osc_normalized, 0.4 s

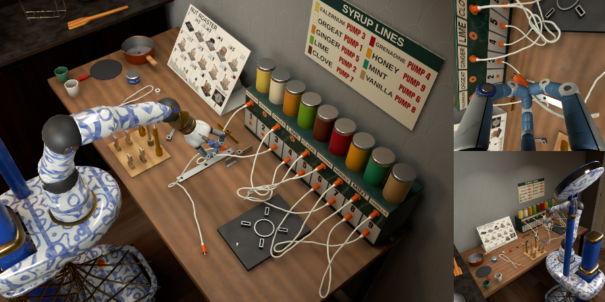R 529 -180 199, 52 -23 -82, -76 33 -57, 1, tips 0 -9 130, 9 2 134, -9 0 135. Base. Camera -15 -992 1324, 38 53 -76, 81 -59 0

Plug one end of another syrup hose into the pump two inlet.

[0.309, 0.252, -0.104, -0.013, 0.000, 0.434, 0.90, 0.000, 0.000, 0.000, 0.000, 0.000, 0.000, 0.000, 0.000, 0.000, 0.000, 0.000, 0.000]
